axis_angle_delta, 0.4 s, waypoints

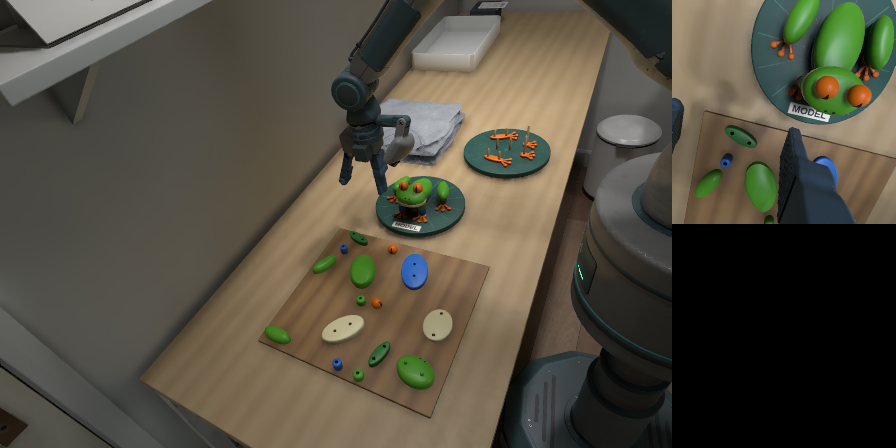R 594 -59 142, -8 0 -100, -98 15 8, 82. Base. Camera 302 673 748, 38 -65 -66, -92 -35 -18

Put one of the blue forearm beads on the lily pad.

position: 6.5 10.0 -7.1; rotation: 0.01 -0.22 -0.98 5.9
base: 0.0 0.0 0.0
